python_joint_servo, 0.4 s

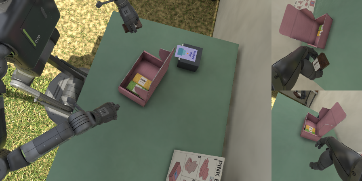R joints 40 63 -52 120 72 -56 -8, 384 -197 171, 0 0 -100, 57 82 0, 60, tips 15 9 125, 24 84 126, 6 84 125, -10 41 66, -21 39 60. L joints 55 85 -86 131 40 -37 12, 343 302 146, 21 24 -95, -66 75 4, 47, tips 15 -15 124, 24 -76 125, 6 -77 125, -10 -42 59, -22 -40 54. Torso joints 378. Base. Camera 544 -383 1153, -7 32 -94, 96 29 3
right.servo_j([0.691, 1.096, -0.911, 2.088, 1.257, -0.969, -0.134])
right.gripper.move(0.060)
right.move_thumb(0.015, 0.009, 0.125)
right.move_index(0.024, 0.084, 0.126)
right.move_middle(0.006, 0.084, 0.125)
right.move_ring(-0.010, 0.041, 0.066)
right.move_little(-0.021, 0.039, 0.060)
left.servo_j([0.964, 1.481, -1.493, 2.291, 0.706, -0.651, 0.209])
left.gripper.move(0.047)
left.move_thumb(0.015, -0.015, 0.124)
left.move_index(0.024, -0.076, 0.125)
left.move_middle(0.006, -0.077, 0.125)
left.move_ring(-0.010, -0.042, 0.059)
left.move_little(-0.022, -0.040, 0.054)
torso.move(0.378)
base.move(0.000, 0.000, 0.000)

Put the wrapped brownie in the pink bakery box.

right.gripper.move(0.061)
right.move_middle(0.006, 0.085, 0.125)
right.move_ring(-0.010, 0.040, 0.065)
left.servo_j([1.104, 1.267, -1.464, 2.226, 1.037, -0.776, -0.182])
left.gripper.move(0.032)
left.move_thumb(0.015, -0.020, 0.123)
left.move_index(0.024, -0.074, 0.125)
left.move_middle(0.006, -0.076, 0.125)
left.move_ring(-0.010, -0.042, 0.058)
left.move_little(-0.021, -0.040, 0.054)
